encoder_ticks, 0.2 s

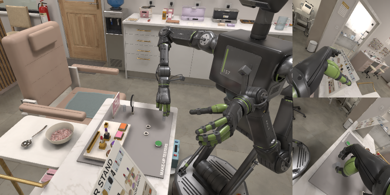R joints 26 85 -64 133 60 -27 -2, 290 -230 73, 2 4 -100, 58 82 4, 32, tips 15 23 124, 24 70 125, 6 70 125, -10 40 66, -21 39 59. L joints 24 14 -17 139 -10 -81 95, 506 150 379, 79 -54 -29, -60 -78 -17, 96, tips 15 12 123, 21 -106 124, 4 -106 125, -13 -107 122, -28 -104 102. Torso joints 450. Base. Camera 860 415 738, -47 -69 -56, -84 55 2
2340,3014,1315,3563,2734,1741,2021,32,15,23,124,24,70,125,6,70,125,-10,40,66,-21,39,59,2318,2207,1851,3633,1934,1131,3127,96,15,12,123,21,-106,124,4,-106,125,-13,-107,122,-28,-104,102,450,0,0,2048

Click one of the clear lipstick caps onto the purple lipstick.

2323,3004,1306,3542,2706,1764,2027,32,15,23,124,24,70,125,6,70,125,-10,40,65,-22,39,59,2318,2207,1851,3633,1934,1131,3127,96,15,12,123,21,-106,124,4,-106,125,-13,-107,122,-28,-104,102,450,0,0,2048
